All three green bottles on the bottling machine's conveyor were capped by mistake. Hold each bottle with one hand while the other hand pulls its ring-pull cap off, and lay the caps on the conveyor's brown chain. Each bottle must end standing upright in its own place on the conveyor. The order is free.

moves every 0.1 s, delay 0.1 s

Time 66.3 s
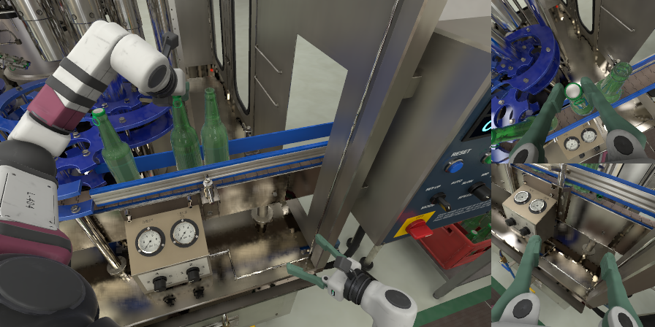C543 R536653331436529571574500567100e555621238 L458577394498564577600500502027e416568319 E529543

hold
hold
L501497500
L501492500
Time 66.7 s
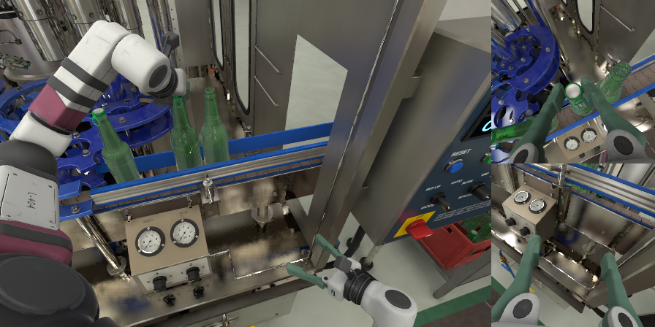C543 R536653331436529571574500567100e555621238 L459577394498564576600500502027e417568319 E529543

L501483500
L500474498
L500464495
L501459494
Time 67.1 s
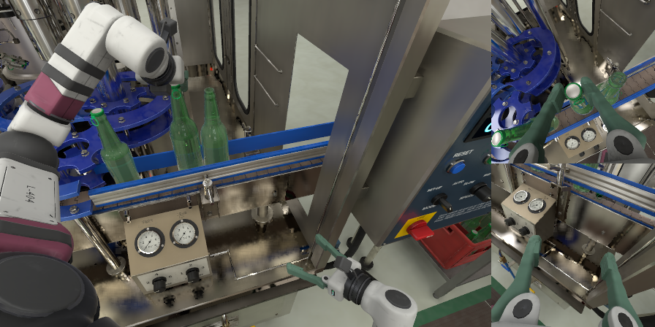C543 R536653331436529571574500567100e555621236 L459570394498565576600500502027e418565319 E529543

L501461495
L501468496
L502476494
L503484489
